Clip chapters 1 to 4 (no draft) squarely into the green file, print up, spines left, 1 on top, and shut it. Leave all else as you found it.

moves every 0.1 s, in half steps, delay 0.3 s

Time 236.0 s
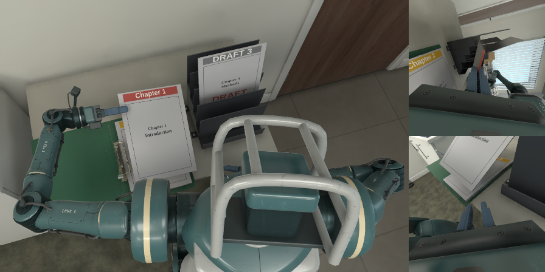C568 R527787335418550526531500595020e646743321 L452762377594517530526408470003e408730289

L496562498478494500500
L498538498490498500500
L500518500
L500506500
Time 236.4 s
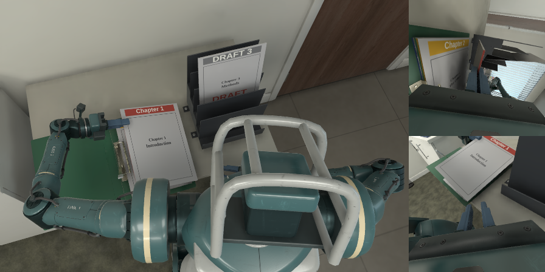C568 R527787335418550526531500595020e646743321 L450784375591528529528404505003e411736292

hold
hold
hold
L500500500500500500537
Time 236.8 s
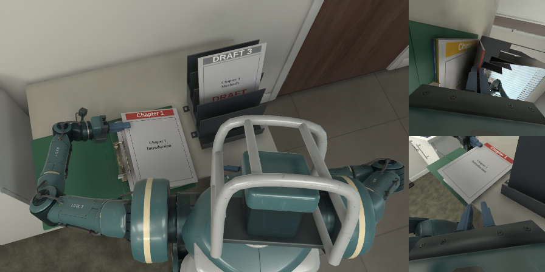C568 R527787335418550526531500595020e646743321 L450789375591530529528404509003e413739294

L500500500500500502500
L500504500496500510500
L498508500494500520500
L496516500490498532500
L496524498488498542500
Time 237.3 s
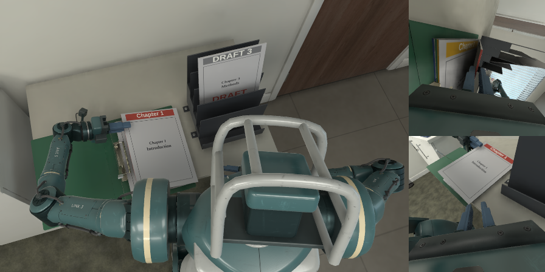C568 R527787335418550526531500595020e646743321 L450790375591530529529405509015e413739294

L492524496488500540500
L486522496490500530500
L480514494494500518500
L478504492
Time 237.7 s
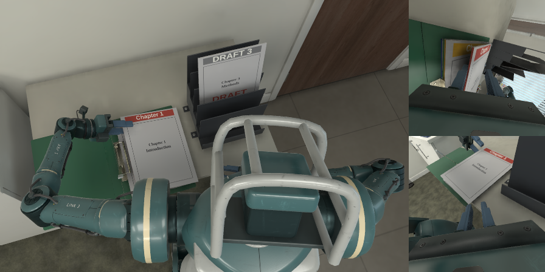C568 R527787335418550526531500595020e646743321 L450793375581552526550415516040e409732293

L478490494500500502500
L482482494
L490482496
L494486498
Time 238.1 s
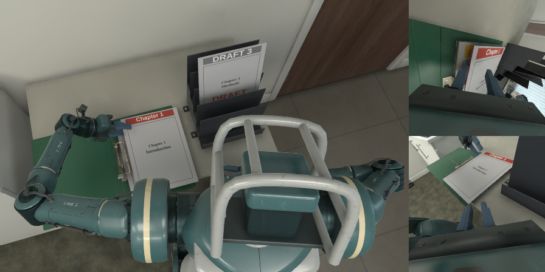C568 R527787335418550526531500595020e646743321 L446796374572565523562424520040e408728293

L498490500
L500496500
hold
hold
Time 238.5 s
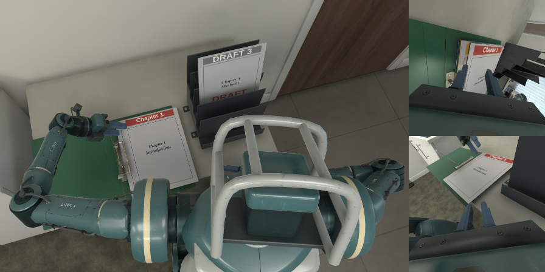C568 R527787335418550526531500595020e646743321 L443793373572565524562424520040e407725291

L520504498496500508480
L542510492494500516500
L570514479492500522500
L592516465492500524500
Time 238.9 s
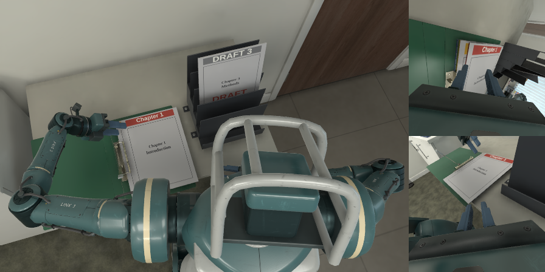C568 R527787335418550526531500595020e646743321 L444792373571566523563425521040e406725291

L582514457496500516500
L560512457498500506500
L532516472
L510520488
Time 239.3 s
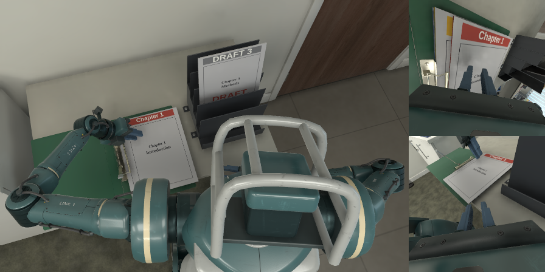C568 R527787335418550526531500595020e646743321 L461795367560578519574437524020e406723291

L500518498
L494514500
L486514496
L476512494
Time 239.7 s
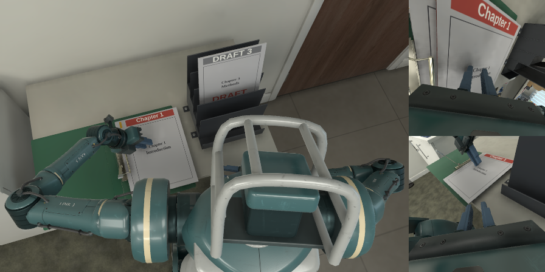C568 R527787335418550526531500595020e646743321 L466799362559579519575438524019e405723290

L470512492
L470510492
L478506492
L486500494
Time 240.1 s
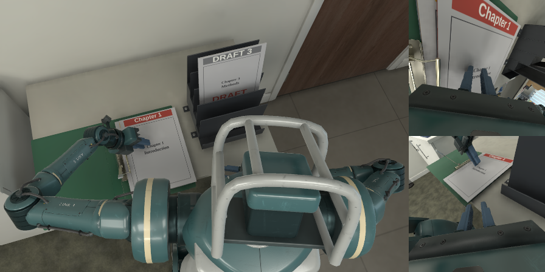C568 R527787335418550526531500595020e646743321 L464799362560578519574437524018e405722289

L492496496
L496494498
L498494500
hold
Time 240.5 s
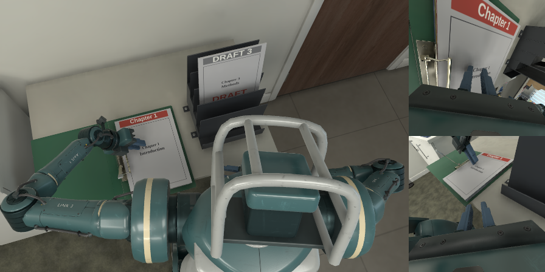C568 R527787335418550526531500595020e646743321 L461798361559578519574438524019e404720288

L500498502
hold
hold
hold
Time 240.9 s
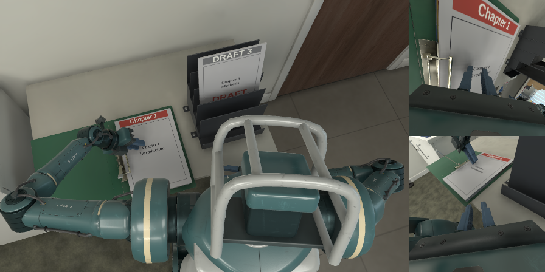C568 R527787335418550526531500595020e646743321 L460798360559579519575438525020e404719288

R480502504496506496500 L492484490502500498520
R454504508492514492500 L480464476504500492500
R420504513484524486500 L466436458504500486500
R392506517478532478500 L463410440506500480500
R378506517476536474500 L477398428508500476500e500358462
R378508515476536476500 L497400420508500474500e514376456
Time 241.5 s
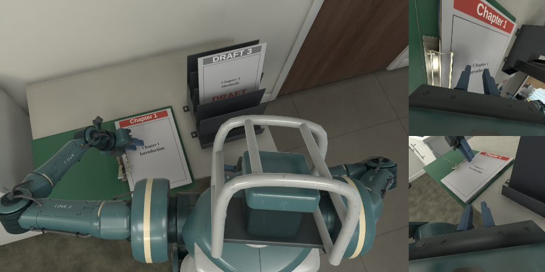C568 R522787336421553529535502594020e640747324 L458794358561577520573436524032e403714285

R380512517480532480500 L513414410508500476500
R386520523484526482500 L523442402506500482500
R398536531490518488500 L527488410504502488500
R418548533496508496500e416494481 L523532430
